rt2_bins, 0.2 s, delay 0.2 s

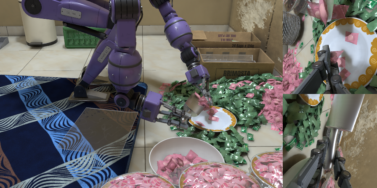R 442 -515 148, 94 -23 -26, 24 -11 96, 19. L 583 -291 99, 29 -73 -62, -81 15 -56, 0. Camera 276 -1444 745, 0 88 -47, 100 0 0

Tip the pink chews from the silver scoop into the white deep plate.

0 128 128 128 128 128 128 255 129 128 128 128 128 128 182
